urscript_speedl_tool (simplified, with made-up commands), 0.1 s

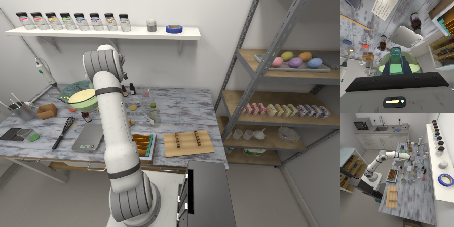R -419 485 634, -54 78 -32, 56 5 -83, 23. Base. Head -84 47. Camera 757, 0 73 68, 100 0 0

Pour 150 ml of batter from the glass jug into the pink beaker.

speedl(in_tool([-0.035, -0.045, 0.083, -0.07, 0.00, -0.12]), a=5)
rq_move(255)
set_base([0.000, 0.000, 0.00])
set_head([0.00, 0.00])
